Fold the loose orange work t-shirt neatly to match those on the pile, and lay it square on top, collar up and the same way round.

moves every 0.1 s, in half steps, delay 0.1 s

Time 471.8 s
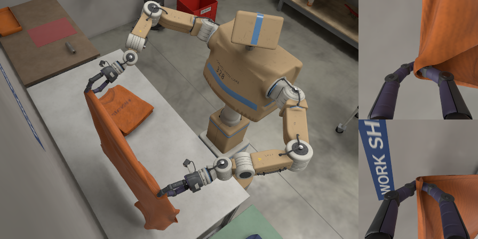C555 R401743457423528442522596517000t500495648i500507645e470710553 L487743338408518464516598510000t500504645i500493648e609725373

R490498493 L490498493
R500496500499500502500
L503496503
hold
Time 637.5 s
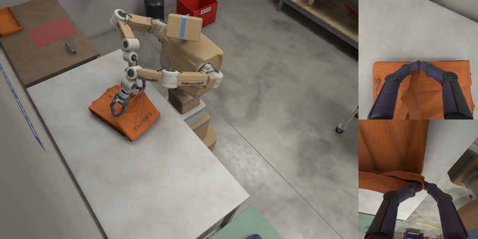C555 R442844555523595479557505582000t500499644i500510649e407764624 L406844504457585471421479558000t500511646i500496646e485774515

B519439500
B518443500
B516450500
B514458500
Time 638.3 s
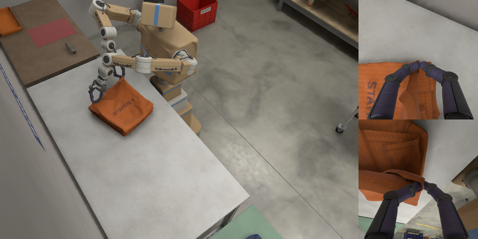C555 R412844577523595479557505582000t500499644i500510649e380764643 L376844526457585471421480557000t500511646i500496646e458773534

hold
hold
hold
hold
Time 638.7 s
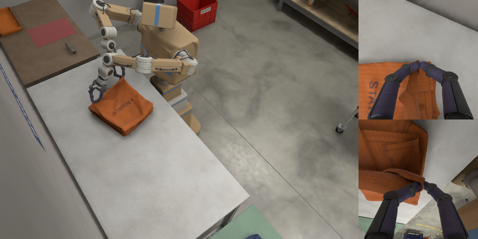C555 R412844577523595479557505582000t500499644i500510649e380764644 L376844526457585471421479557000t500511646i500496646e458774535

hold
hold
hold
hold
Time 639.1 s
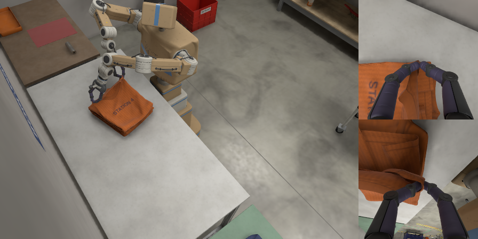C555 R412844577523595479557505582000t500499644i500510649e380764644 L376844525457585471421479557000t500511646i500496646e458774534

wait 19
R502498501 L502498501
R501504502498500499500 L502504501498500501500
R499512502496500495500 L501512502496500501500
R495522504493500491500 L497522503496500501500
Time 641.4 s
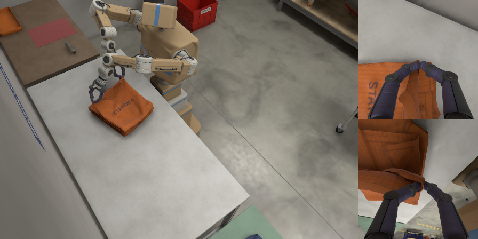C555 R412845577524594477557505582000t500499644i500510649e378766645 L376845525457585470421480558000t500511646i500496646e458774535

R492528502491500490500 L494528502494498502500
R490530503491502490500 L494530502492498502500
R492532502491502490500 L494530502492498500500
R493532504491500490500 L494530502492498500500
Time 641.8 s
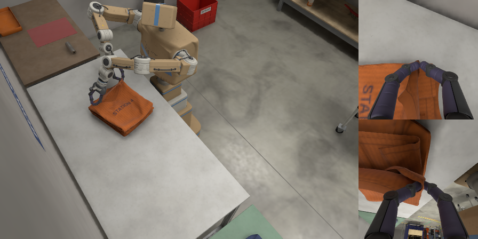C555 R409852577531591472558506581000t500499644i500510649e373773648 L374852526457583465420482558000t500511646i500496646e455779537

R493530504491500490500 L494528502492500502500
R495524504491500492500 L497526503494500502500
R498516501494502493500 L500516500496500501500
R500506500 L502508499
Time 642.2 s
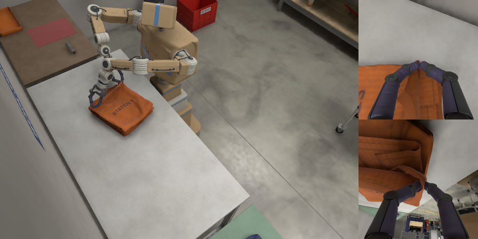C555 R408858577537587466558507581000t500499644i500510649e369780652 L372858526456581462420485558000t500511646i500496646e453783540

hold
hold
hold
hold
B500498500
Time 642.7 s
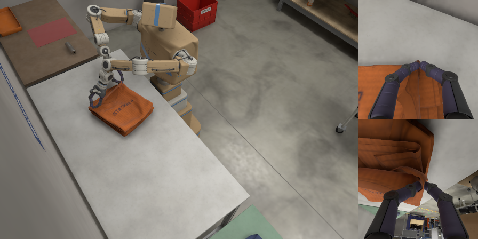C555 R408858577537587466558507581000t500499644i500510649e368780653 L372858526456581462420485558000t500511646i500496646e452783540

B501491500
B502481500
B502478500
B502486500
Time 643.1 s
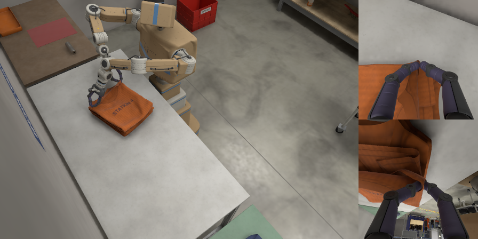C555 R403858582537587466559507581000t500499644i500510649e364780657 L368858531456581462420484558000t500511646i500496646e448783545

R504498501
hold
hold
hold
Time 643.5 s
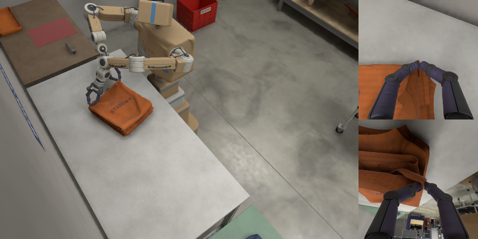C555 R403858582537587466558507581000t500499644i500510649e363780658 L367858531456581462420484558000t500511646i500496646e447783545

hold
hold
hold
hold
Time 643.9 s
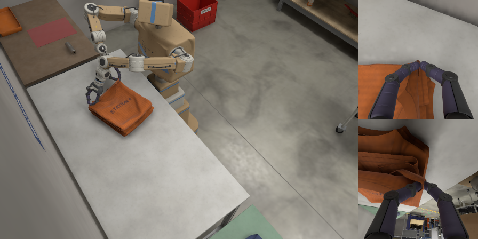C555 R403858583537587466559507581000t500499644i500510649e363780658 L367858531456581462420485558000t500511646i500496646e447783546

R502500501 L504500501
R501506502498500499500 L502504501
R501508502 L501508502
R501508502497500497500 L501510502
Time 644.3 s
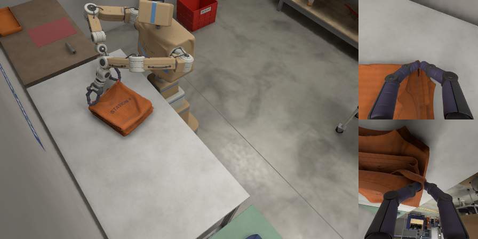C555 R402859583537586465559507581000t500499644i500510649e363782659 L366859532456581462420485558000t500511646i500496646e447784546

R501508502 L502510501
R500510500498500499500 L502508501
R502510499498500499500 L502508499
R502508501497500497500 L502508499e494520502
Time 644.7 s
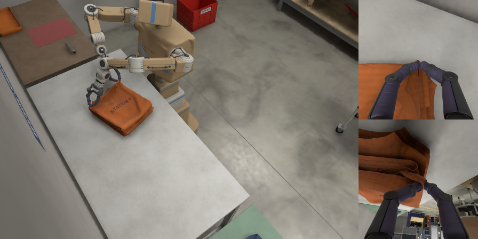C555 R402862583539585464558508581000t500499644i500510649e362784660 L366862532456581462420485558000t500511646i500496646e446786546

R501508502 L502508501e496522499
R501508502498500499500 L502510501
R500508500498500499500 L502508499
R500508500498498499500 L502510501
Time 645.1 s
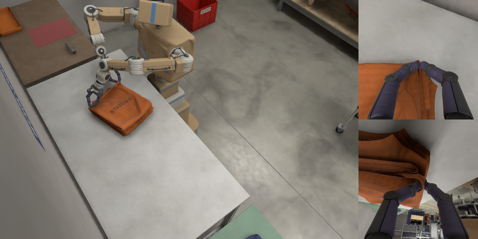C555 R402864583540584462558508581000t500499644i500510649e361787661 L366864532456581462420485558000t500511646i500496646e446789546

R501506502
R502500501499500498500
L504496501501498502500
hold
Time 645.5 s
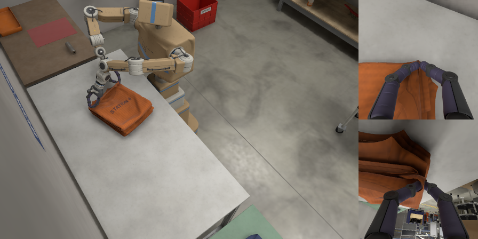C555 R401865583541583462558508581000t500499644i500510649e361788661 L366865532456581461420484557000t500511646i500496646e446790546

L504498499500500500500
hold
hold
L499496502503500503500t500467479i500543465
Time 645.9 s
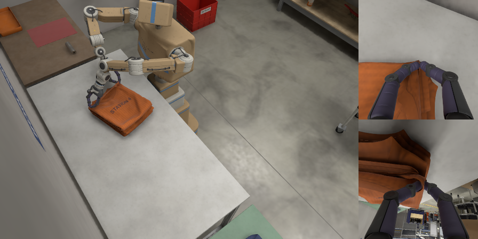C555 R401865583541583462558508581000t500499644i500510649e361788661 L366865532456581461420484558000t500511646i500496646e446790546

R504496499t500520487i500458470 L495494505504500505500t500474485i500534475
Rt500501497i500482488 L497494505504500505500t500490495i500511492
Rt500486502i500503497 Lt500504500i500491500
Rt500483502i500507497 Lt500507500i500487500
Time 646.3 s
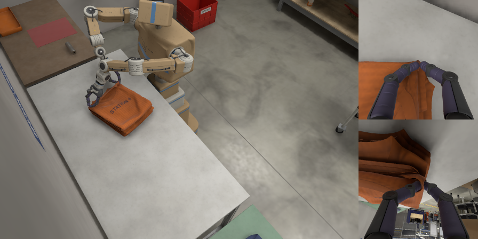C555 R401865583541583462558508581000t500495643i500510648e361788661 L364865533454581463420481557001t500511645i500493645e446790546

Rt500483503i500508498 Lt500509501i500487501
Rt500492502i500507500 Lt500505500i500492501
Rt500499501i500503501 Lt500501500i500498501
Rt500501500i500499500 Lt500499500
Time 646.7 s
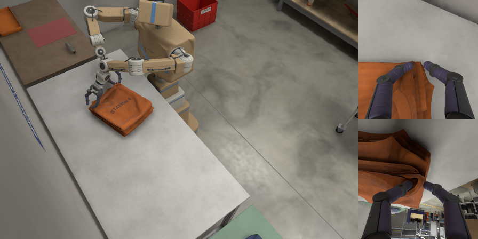C555 R401865583541583462558508581020t500481646i500518647e361788661 L364865533454581463420481557019t500518646i500483647e446790545

Rt500508497i500489496
Rt500513495i500481493
Rt500510496i500486494
Rt500504499i500495499
Rt500501501i500499501
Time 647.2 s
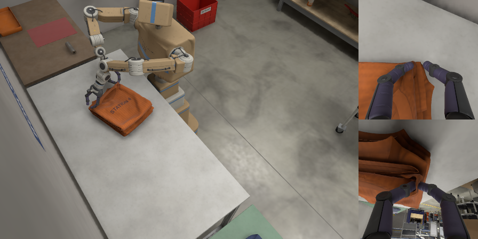C555 R401865583541583462558508581001t500489644i500507644e361788661 L364865533454581463420481557018t500518646i500483647e446790545

Rt500499501i500501502
Ri500502502
hold
Rt500500501
Ri500501501
Ri500502501
Ri500501500
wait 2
R499496504 L501496502501500502500
R494494508i500500501 L497494505504500505500
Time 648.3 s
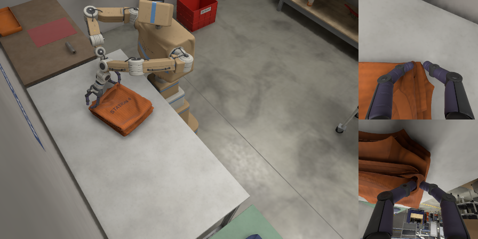C555 R401865583541583462558508581005t500488645i500509645e360788662 L364865533454581463420480557018t500518646i500483647e446790546

R487490512 L494492508506500507500
R483486513 L492486509506500507500
R484482515 L490484509507502509500
R485480515 L490482509509502508500
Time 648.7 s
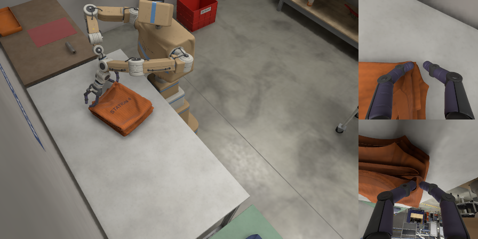C555 R397862586541583462558508581005t500488645i500510646e360786665 L361863535450580467422474556018t500518646i500483647e446789544

R485478513 L490480509509500508500
R486476510t500495500i500507500 L492476509506500507500
R488474510 L494474508505500505500
R490474509 L496474507505500505500
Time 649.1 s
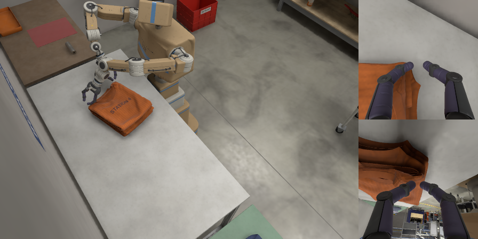C555 R394857589541583462558508581014t500484646i500515646e360784669 L359858537446579471423467555018t500518646i500483647e447787543

R490474509 L495474505504500505500
R492474509 L495474505504502505500
R493478506i500501500 L497476505504502505500
R495484504 L499482504503500503500
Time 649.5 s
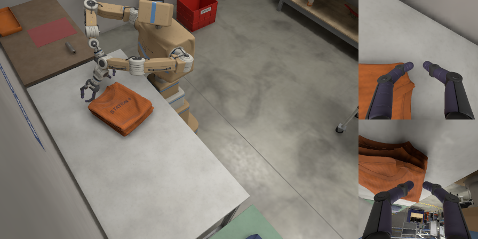C555 R392853590541583462558508581017t500483646i500516646e360781672 L357854538443578473425464555018t500518646i500483647e448785542

R499490502
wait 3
R504498499 L504496499
hold
Rt500496500i500503500 Lt500502500i500498500
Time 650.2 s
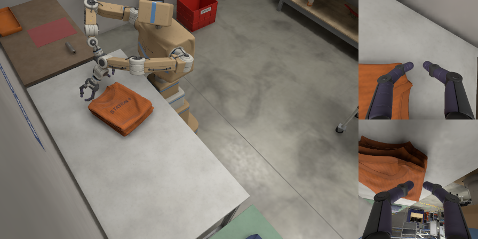C555 R391852591541583462558508581017t500483646i500517646e360781672 L357853539443578474425463554018t500518646i500483647e448785543

R503488503501500504500t500485500i500515500 L508488498499500498500t500514500i500486500
R502476506504500505500t500474500i500526500 L513476494499500496500t500525500i500474500
R499462511509500508500t500466500i500534500 L522460490498502492500t500533500i500465500
R499452517512500511500t500468500i500533500e517452495 L531450485497502488500t500530500i500466500
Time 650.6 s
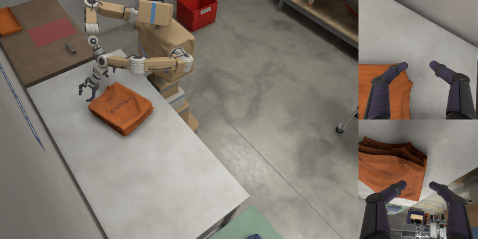C555 R390847592538586465558507581078t500451646i500546647e361777672 L359847537446580473424467555077t500548647i500454648e449782543

R498448521512502511500e521448500 L537444483496500487500t500521499i500477499
R494452524512502511500 L541444482496500487500t500511499
R493456527512500511500i500504499 L540446480497500488500
R493458527511500509500 L542446480497500488500
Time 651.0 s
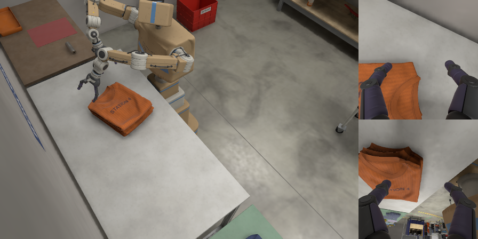C555 R389839597531591471558506581108t500437646i500562647e365767674 L366837534452583471421474556108t500563646i500438647e452773542

R491462527509500508500 L545448481498502486500
R490464530509500508500 L546448481498502486500e517460508
R488466532506500507500 L548452480498500486500e519458509
R489468534506500507500 L550452479496500487500e522458510
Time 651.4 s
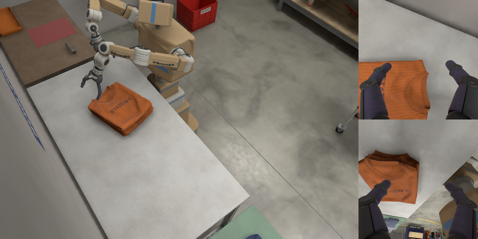C555 R386831604526594476558505581109t500437646i500563646e368761678 L375827530460587470420483557109t500563646i500438647e457764542

R487472535506500507500 L552456479496500487500e521462509
R488474537505500505500 L552458477499500488500e523464508
R488476537505500505500 L552460479499500488500e524468506
R486478537505500505500 L554460478499500488500e524470506
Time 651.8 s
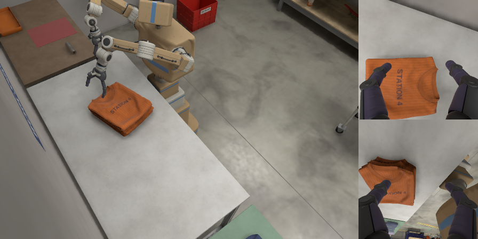C555 R382826613521595479558505581109t500437646i500563646e371758683 L387817525468590469419492558109t500563646i500438647e463755543

R486480537505500505500 L554460478497500488500e527468507
R486480537505500505500 L554460478497500488500e525472507
R488482532 L549466482499500490500e520478505
R491488526503500503500 L539476485500500492500
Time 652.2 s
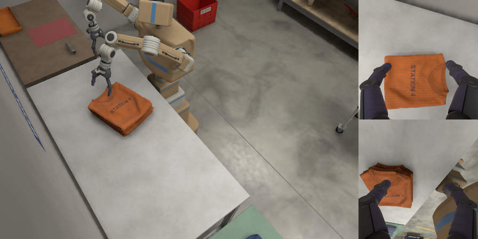C555 R378823620519596481558504581109t500437646i500563646e373756689 L396811521474591467419498558109t500563646i500438647e469749543

R496492514 L523486492
hold
R504496501
hold
hold
